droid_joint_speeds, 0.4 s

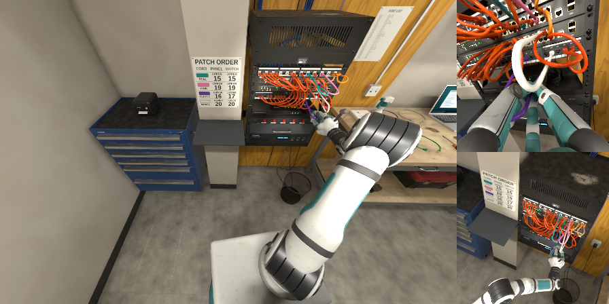R joints 50 38 97 119 68 17, 673 -410 1152, 100 8 5, 7 -37 -93, 4, tips 0 -11 150, 10 -3 152, 6 8 151, -6 8 151, -10 -3 150. Torso joints 675. Base. Camera 21 172 1622, 68 -10 -73, -15 -99 0

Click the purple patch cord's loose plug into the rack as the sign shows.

[0.00, 0.00, 0.00, 0.00, 0.00, 0.00, 0.69, 0.000, 0.074, -0.062, -0.102, 0.034, -0.098, -0.064, -0.087, -0.100, 0.064, -0.088, -0.099, 0.109, 0.034, -0.099, 0.000, 0.000, 0.000, 0.000]
